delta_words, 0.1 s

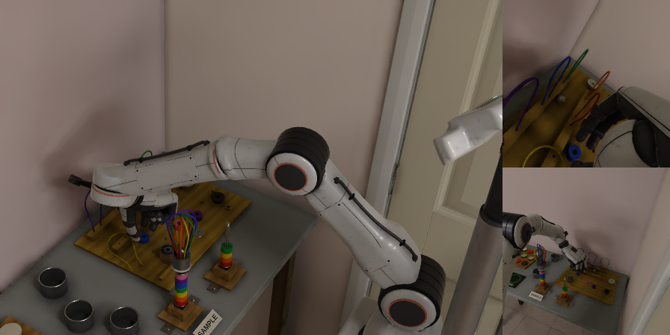R -174 1347 1418, -1 100 4, 46 -3 89, 29, tips 21 41 177, 34 92 178, 9 91 177, -14 57 94, -30 55 85. Base. Camera 1395, 4 63 78, 100 -6 0

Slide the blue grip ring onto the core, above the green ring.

R right 1 down 4 away 4 tipaway 0 open 1t500500500i500500499m500500500r500500501l501500500
